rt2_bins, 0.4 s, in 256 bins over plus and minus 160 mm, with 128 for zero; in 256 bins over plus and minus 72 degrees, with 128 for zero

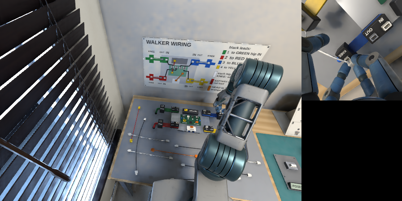R 628 -145 109, 1 -2 -100, 100 5 1, 70, tips 0 -71 158, 11 0 159, 0 18 158, -17 0 161. Base. Camera 17 178 805, 65 13 -75, 19 -98 0

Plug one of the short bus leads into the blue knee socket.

0 128 128 130 129 128 128 144 128 128 128 126 128 127 128 128 128 128 128 128 128 128 128
